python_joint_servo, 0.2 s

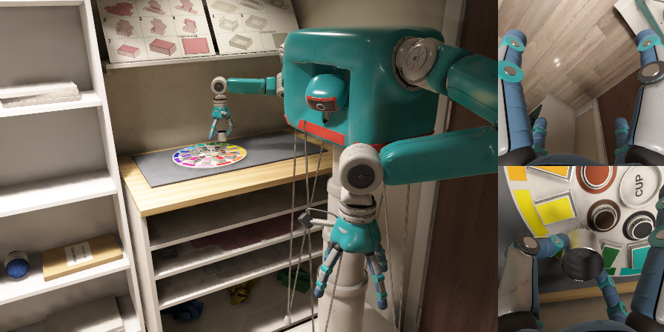R joints -33 52 37 97 60 -94 32, 145 -676 87, -1 -1 -100, 54 -84 1, 38, tips 0 -25 123, 89 0 115, 0 26 123, -89 0 114. L joints 22 80 -39 116 -106 78 -50, 343 424 108, 0 0 -100, 0 -100 0, 126, tips 0 73 123, 73 0 123, 0 -73 123, -73 0 123. Torso joints 527. Base. Camera 753 869 550, -40 -85 -35, -90 44 -4
right.servo_j([-0.572, 0.900, 0.653, 1.699, 1.047, -1.640, 0.562])
right.gripper.move(0.038)
right.move_thumb(0.000, -0.025, 0.123)
right.move_index(0.089, 0.000, 0.115)
right.move_middle(0.000, 0.026, 0.123)
right.move_ring(-0.089, 0.000, 0.114)
left.servo_j([0.385, 1.393, -0.686, 2.032, -1.850, 1.354, -0.880])
left.gripper.move(0.126)
left.move_thumb(0.000, 0.073, 0.123)
left.move_index(0.073, 0.000, 0.123)
left.move_middle(0.000, -0.073, 0.123)
left.move_ring(-0.073, 0.000, 0.123)
torso.move(0.527)
base.move(0.000, 0.000, 0.000)

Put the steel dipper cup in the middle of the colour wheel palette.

right.servo_j([-0.439, 0.918, 0.536, 1.719, 1.009, -1.671, 0.684])
right.gripper.move(0.023)
right.move_thumb(0.000, -0.022, 0.122)
right.move_middle(0.000, 0.020, 0.121)
right.move_ring(-0.088, 0.000, 0.114)
